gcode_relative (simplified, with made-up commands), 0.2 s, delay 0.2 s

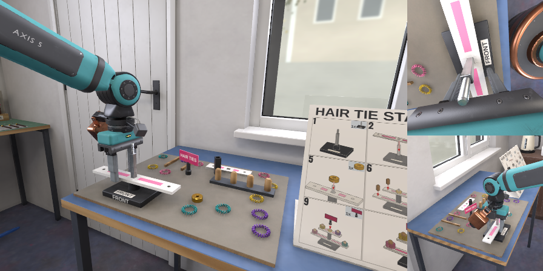R 546 -141 821, 0 0 -100, -100 7 0, 52. Camera 124 -531 1059, 91 35 -23, 36 -93 3

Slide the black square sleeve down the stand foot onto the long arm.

G91 G1 X0.4 Y-0.2 Z28.9
